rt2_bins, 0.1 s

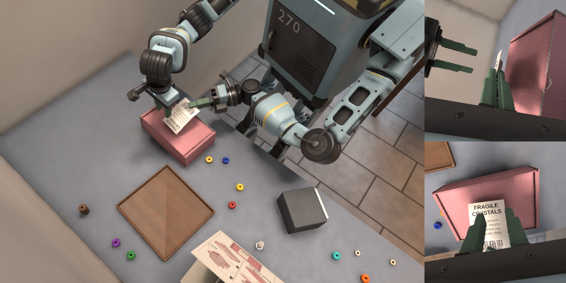R 534 -102 175, -4 0 -100, 17 -98 -1, 30. L 432 -86 142, 89 -42 -17, -21 -5 -98, 0. Base. Camera 818 424 976, -37 -37 -86, -79 60 8

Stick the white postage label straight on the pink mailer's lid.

0 128 128 128 128 128 128 185 130 122 127 129 129 131 255 128 128 128
